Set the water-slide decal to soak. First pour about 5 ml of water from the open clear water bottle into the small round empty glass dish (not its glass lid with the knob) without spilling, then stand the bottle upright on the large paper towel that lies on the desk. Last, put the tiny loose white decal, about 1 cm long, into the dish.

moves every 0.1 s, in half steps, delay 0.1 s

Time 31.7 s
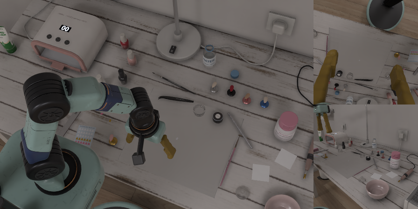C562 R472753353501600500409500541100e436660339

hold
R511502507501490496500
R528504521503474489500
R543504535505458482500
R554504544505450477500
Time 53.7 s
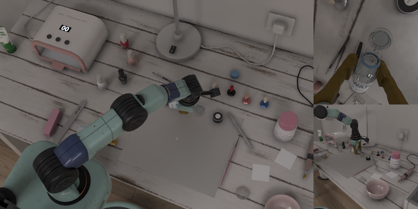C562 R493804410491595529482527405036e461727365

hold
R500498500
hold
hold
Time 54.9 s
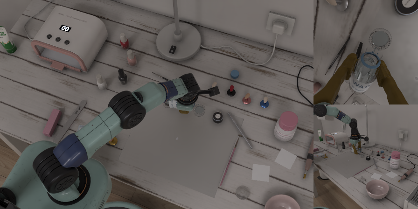C562 R494803409495596528483527405036e460724365

R506482492495502485500
R506474487496500480500
R509464482495498477500
R510456467495496472500
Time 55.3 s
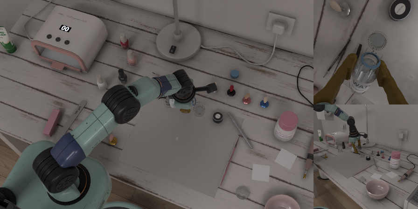C562 R495799408506597525486526404036e457717365

R509448451497494470500
R509446430497494472500
R508452413497494472500
R505468406501498470500
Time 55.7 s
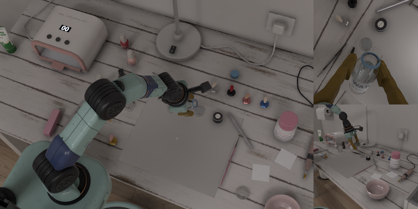C562 R497789398525594524495526404036e451701360

R502486415505502471500
R504504442508510472500
R511518463507516470500
R517524467501520470500
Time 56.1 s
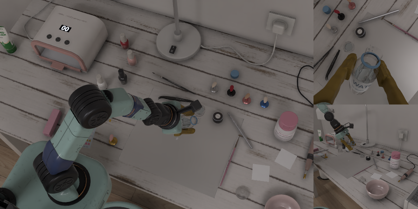C562 R497785383545585528500531405036e447693351

R515522468497522470500
R511516463492522469500
R509512457488520470500
R506508454483518472500
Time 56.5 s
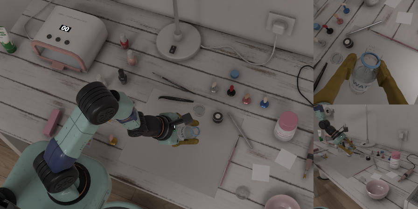C562 R501789376566573519493531405036e450697356

R506504452479516473500
R503498451477514474500
R499494452477512474500
R497494457477510476500
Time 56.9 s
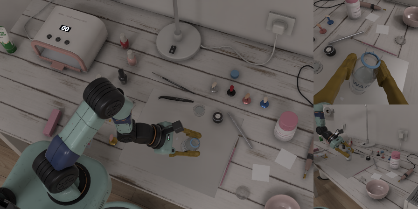C562 R502790366580559502488520403036e451704362

R496494461478508478500
R496496468479506481500
R495500472482504483500
R495512478485504486500
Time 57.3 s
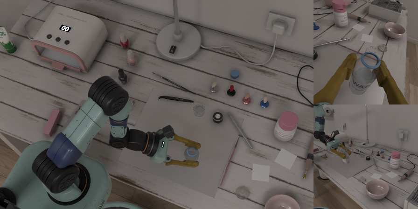C562 R501788358589545490485508401036e452711368

R495522485489502491500
R498526492494502496500
R499526496497502499500
R499522498
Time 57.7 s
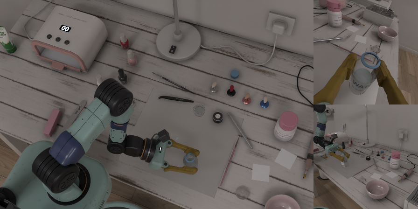C562 R500792355592537485483501401036e453720371

R497516499
R498508501
R500502500
hold
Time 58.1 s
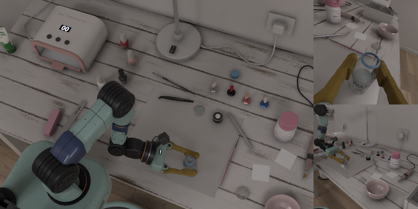C562 R500795354592536484483500402036e454724372

hold
R500500500
R500500500499500498540
R500500500499500498540
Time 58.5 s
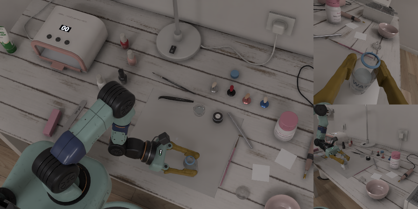C562 R500795354592537484483500402036e454724372

R500500500500500500540
R500500500501500502540
R500500500500500500540
R500500500500500500540
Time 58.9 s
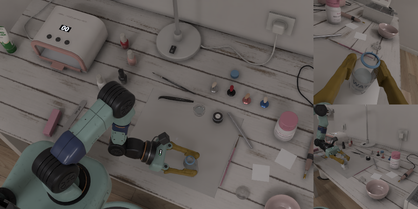C562 R500795354592536484483500402042e454724372

R500500500500500500535
hold
hold
hold
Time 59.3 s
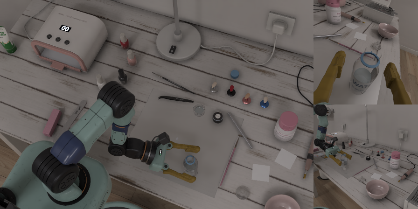C562 R500795354592536484483500402079e454724372

hold
hold
hold
hold
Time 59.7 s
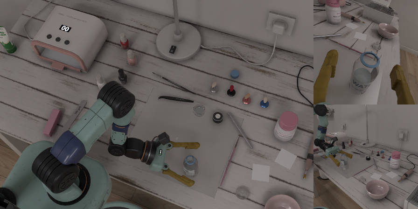C562 R500795354592536484483500402100e454724372

R492496502502500506500
R484490503504502513500
R480488504509504520500
R478490503514508523500
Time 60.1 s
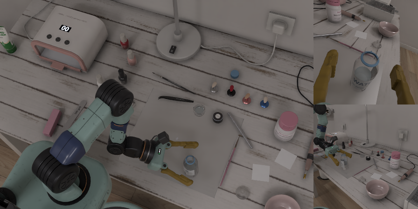C562 R499794355590540484482501402100e453721372

R478494503516510524500
R479498507519512525500
R483502512523512526500
R484504516525510526500
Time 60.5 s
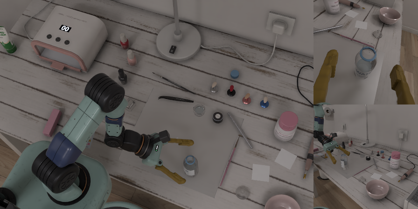C562 R494793356580557484475508404100e449709368

R485506519524508524500
R485508526524508524500
R487508531527506525500
R488506535529504524500
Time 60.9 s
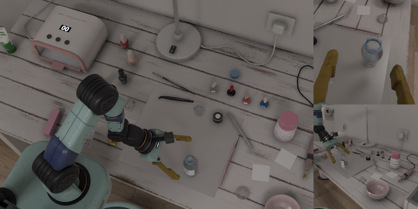C562 R491794360568573490466520408100e448701363

R491506537527504525500
R489506539525502526500
R490506541525502526500
R488506540524500528500
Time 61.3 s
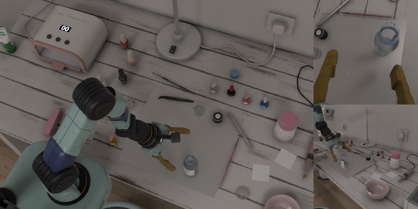C562 R488796367553584504459530414100e448697358

R489506537520500529500
R490506533514500531500
R492504526510498530500
R499504509502500525500
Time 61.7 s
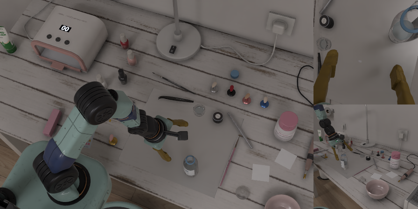C562 R486797375535592515451532419100e449696355

R502502499496500520500
R502500508492500521500
R504498511485498526500
R505498515483496526500
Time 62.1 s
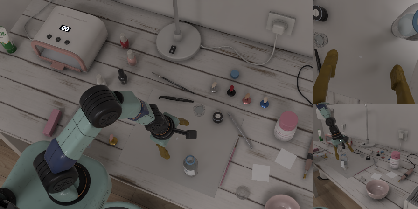C562 R486798377518597514447522418100e452698354

R506500519482496523500
R502508520484496516500
R497522518490496509500
R497524511
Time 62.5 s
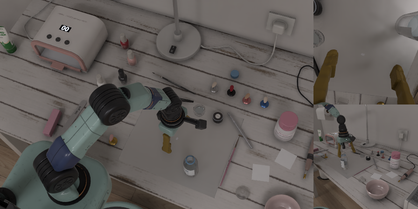C562 R486798380502600502447503415100e455704358

hold
R501502502500500500500
R500498500
hold
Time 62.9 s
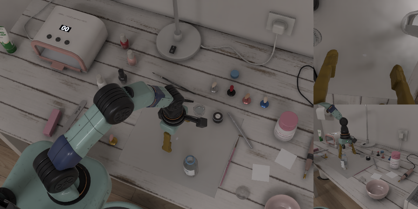C562 R486802382500600500448500415100e456708360

R500500500500500500460
R500504500500500500460
R500508500500500500460
R503512501
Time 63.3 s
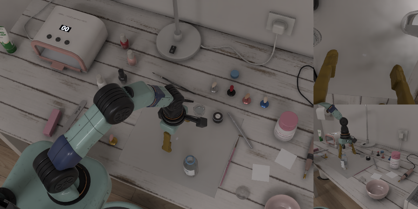C562 R486802382500600500448500415100e456708360

R503514501500500500460
R501516502500500500460
R501516502500500500460
R501514502500500500460
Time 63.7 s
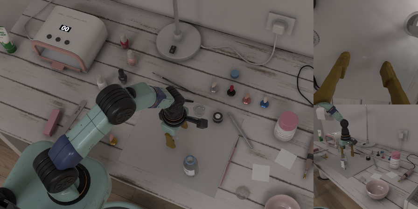C562 R486805382500600500448500415060e457710361

R501514502502500499460
R500512500502500499470
R500510500500500500500
hold
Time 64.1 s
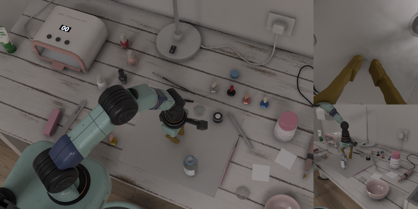C562 R486808382500600500448500415016e458712362

R500502500
hold
hold
R500504500
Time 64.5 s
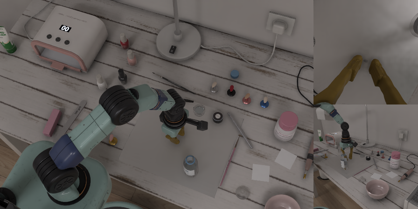C562 R486808382500600500448500415016e458713362

R502506499
R502508499
R500508500
R500508500
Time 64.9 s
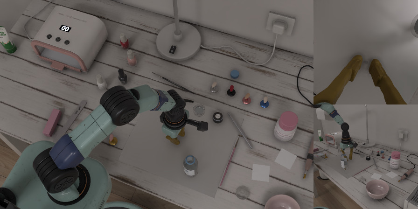C562 R487809382500600500448500415016e458713362

R500508500
R500506500
R500504500
hold
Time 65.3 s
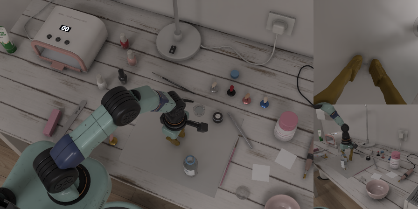C562 R487811382500600500448500415016e459715362

hold
R500504500
hold
R500506500
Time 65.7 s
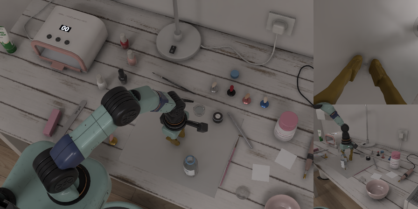C562 R487811382500600500448500415016e459715362

hold
hold
R500506500500500500494
hold
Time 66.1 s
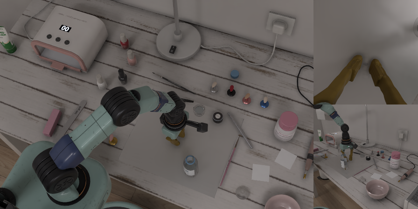C562 R487811382500600500448500415016e459715362

hold
hold
hold
hold
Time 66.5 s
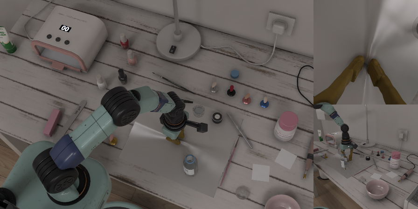C562 R487811382501600500448501415009e459715362

hold
hold
hold
hold
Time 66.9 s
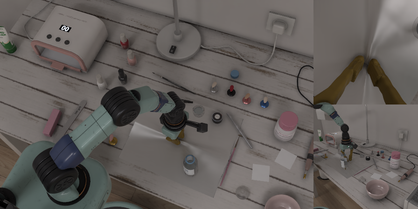C562 R487811382501600500448501415009e459715362

hold
hold
hold
R500504500498500501497
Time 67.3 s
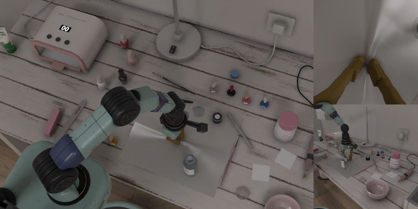C562 R487811382501600500448501415009e459715362

R500502500
hold
hold
hold
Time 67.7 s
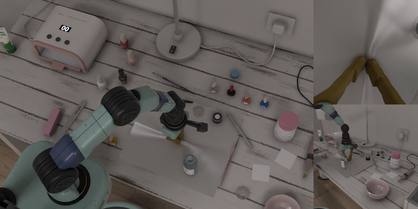C562 R487811382500600500448500415003e459715362

hold
hold
hold
hold
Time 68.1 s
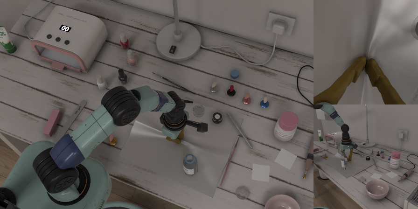C562 R487811382500600500448500415003e459715362

hold
R500500500500500500495
hold
hold
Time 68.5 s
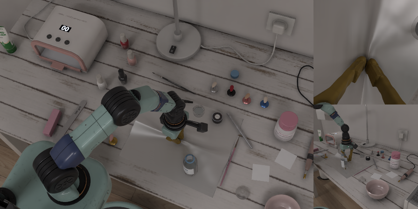C562 R487811382500600500448500415003e459715362

hold
hold
hold
hold
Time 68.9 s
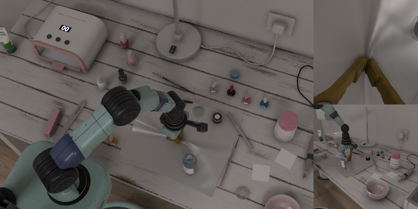C562 R487811382500600500448500415000e459715362

hold
hold
hold
hold
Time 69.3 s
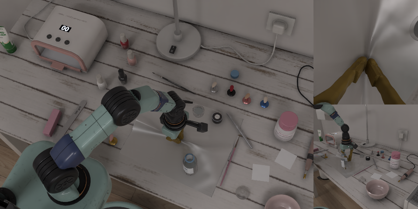C562 R487811382500600500448500415000e459715362

hold
hold
hold
hold
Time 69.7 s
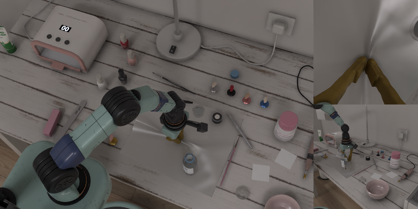C562 R487811382500600500448500415000e459715362

R500498500
R501494502
R500492500
R500490500
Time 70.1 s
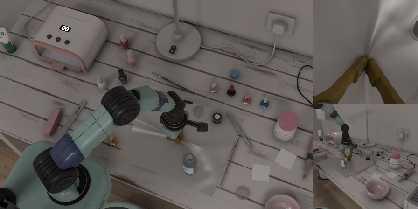C562 R487811382500600500448500415000e459714362

R500490500
R500490500
R500494500
hold
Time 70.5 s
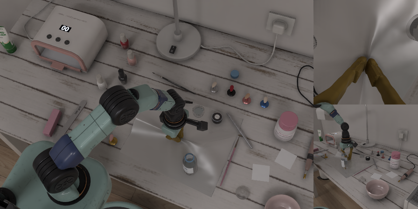C562 R487809382500600500448500415000e458713362

hold
hold
hold
hold
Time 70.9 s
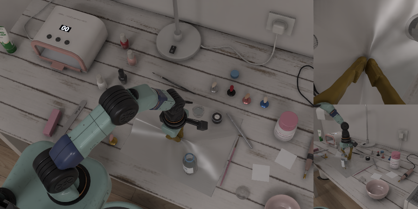C562 R487808382500600500448500415000e458713362

hold
hold
hold
hold
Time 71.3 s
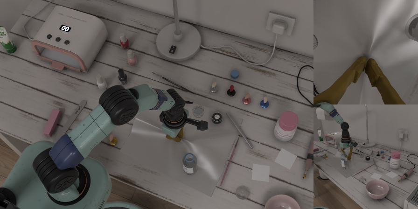C562 R487808382500600500448500415000e458713362

hold
hold
hold
hold
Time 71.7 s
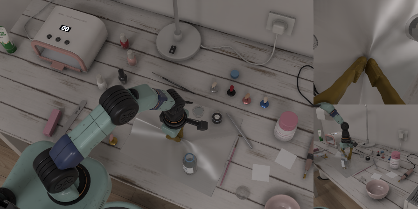C562 R487808382500600500448500415000e458713362

hold
hold
hold
R500504500
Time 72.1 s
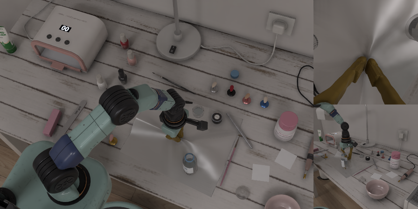C562 R487808382500600500448500415001e458713362

R500508500
R500510500
R501510502
R501508502
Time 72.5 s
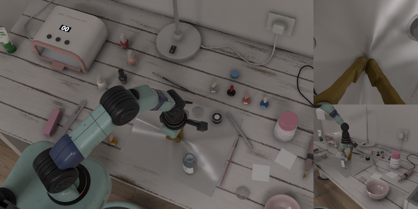C562 R486810382500600499448500415001e458714362

R500506500
R502504499
hold
hold
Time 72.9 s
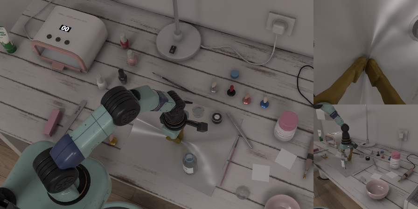C562 R487811382500600500448500415001e459715362

hold
hold
R500500500500500500510
R500500500500500500509
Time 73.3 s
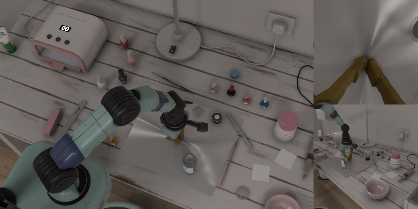C562 R487811382500600500448500415001e459715362

hold
hold
hold
hold
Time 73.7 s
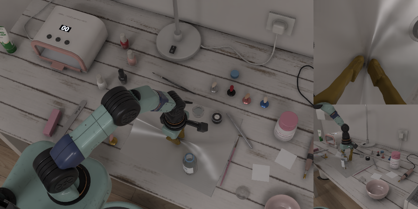C562 R487811382500600500448500415010e459715362

hold
hold
hold
hold
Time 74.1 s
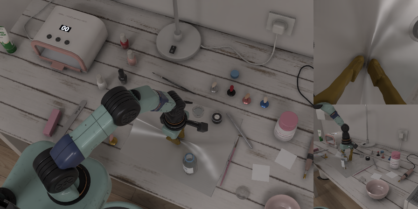C562 R487811382500600500448500415010e459715362

R500504500
R500506500
hold
hold
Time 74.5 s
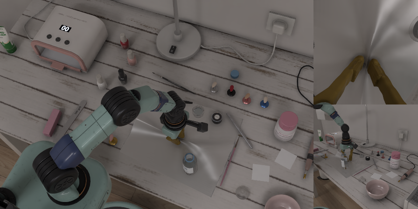C562 R487811382501600500448500415010e459715362

hold
R500506500501500502515
hold
hold
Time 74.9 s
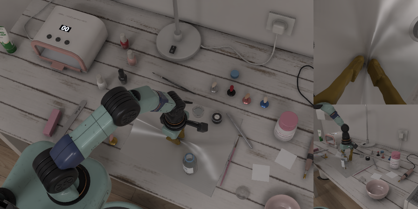C562 R487811382500600500448500415010e459715362

hold
hold
hold
hold
